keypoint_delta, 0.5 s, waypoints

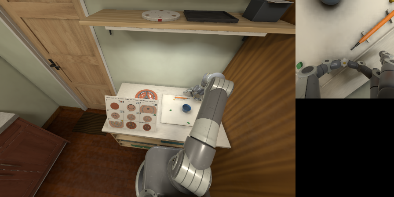R 491 813 678, -8 99 10, -61 -12 78, 16, tips 0 -22 158, 30 107 170, 0 18 161, -30 102 173. Base. Camera 1703, 0 77 63, 100 0 0

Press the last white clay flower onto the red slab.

R410478509492499510503503480t500504499i500493504m500495497r500498501
